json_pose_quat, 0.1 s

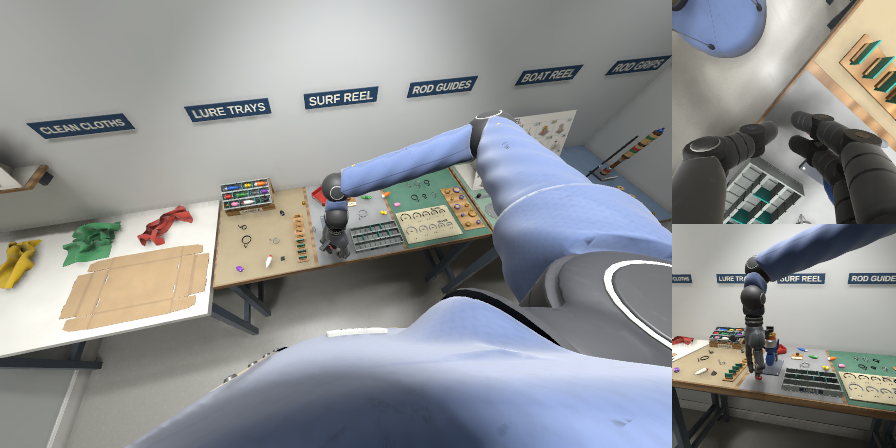R 541 -131 88, 3 2 -100, 84 54 3, 13, tips 0 -19 176, 15 17 178, -15 17 178. Head -15 56. Camera 126 -25 937, 54 -14 -83, -26 -97 0
{"arm": {"position": [0.541, -0.131, 0.088], "rotation": [0.009, 0.478, 0.878, 0.013], "gripper": 0.013, "thumb": [0.000, -0.019, 0.176], "index": [0.015, 0.017, 0.178], "middle": [-0.015, 0.017, 0.178]}, "head": [-0.263, 0.979]}

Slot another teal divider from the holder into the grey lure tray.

{"arm": {"position": [0.573, -0.074, 0.088], "rotation": [0.005, 0.570, 0.821, 0.011], "thumb": [0.000, -0.018, 0.176]}, "head": [-0.261, 0.979]}
